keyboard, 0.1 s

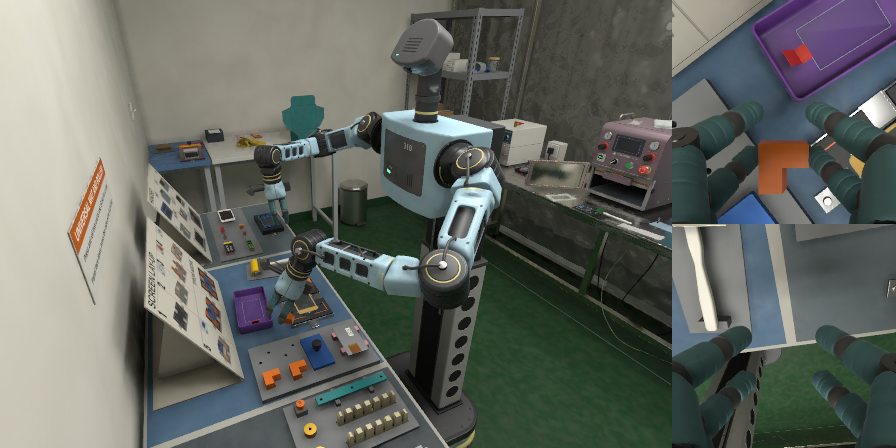R -199 563 1174, 9 100 2, -26 0 97, 42, tips 19 -29 131, 19 29 131, -19 29 131, -19 -29 131. L -153 630 764, -41 91 9, 24 1 97, 27, tips 19 22 131, 19 -21 131, -19 -24 131, -19 24 131. Base. Camera 708, 0 45 89, 100 1 0

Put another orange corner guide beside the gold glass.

L> d4 f3 w10 q7
